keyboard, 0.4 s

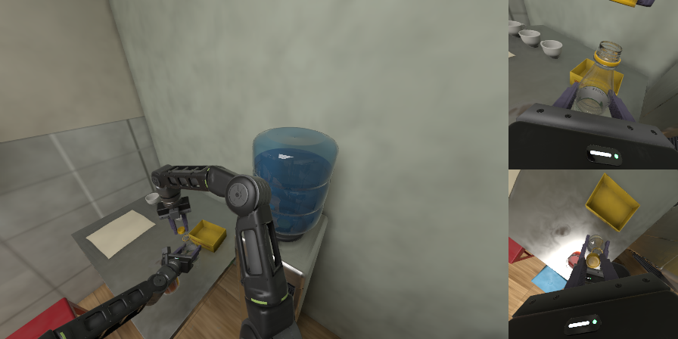R -307 573 492, -1 100 0, 92 1 39, 31. L -296 722 511, 10 45 89, 99 0 -11, 63. Camera 833, 0 50 87, 100 0 0

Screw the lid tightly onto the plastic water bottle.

R> d9 f16 w4 q1 x8 L> x8
